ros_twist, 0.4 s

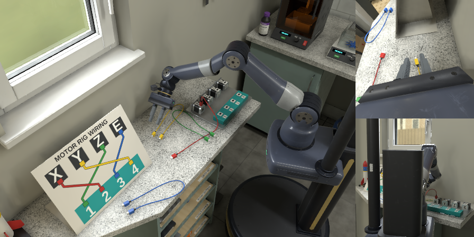R 697 74 79, 18 74 -65, 97 -23 0, 28. Base. Camera 340 1107 1180, 16 -69 -71, -97 -23 0

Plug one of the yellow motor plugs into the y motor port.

twist: {linear: {x: -0.004, y: 0.014, z: -0.082}, angular: {x: 0.00, y: 0.00, z: 0.05}}
gripper: {position: 0.028}
cmd_vel: {linear: {x: 0.000, y: 0.000}, angular: {z: 0.000}}
